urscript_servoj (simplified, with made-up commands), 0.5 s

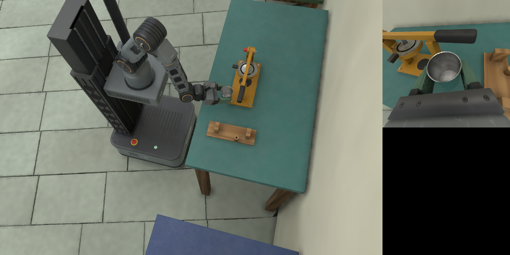R joints 18 27 138 137 59 11, 508 -27 125, 88 33 -33, 35 -94 -1, 56. Torso joints 457. Base. Camera 652 -728 1416, -18 36 -92, 96 27 -9
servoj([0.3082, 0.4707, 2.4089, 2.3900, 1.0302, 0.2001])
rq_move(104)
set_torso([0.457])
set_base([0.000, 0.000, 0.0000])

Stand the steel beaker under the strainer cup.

servoj([0.0547, 0.6251, 2.4051, 2.5336, 1.1275, 0.0903])
rq_move(127)
set_base([0.000, 0.000, -0.0004])
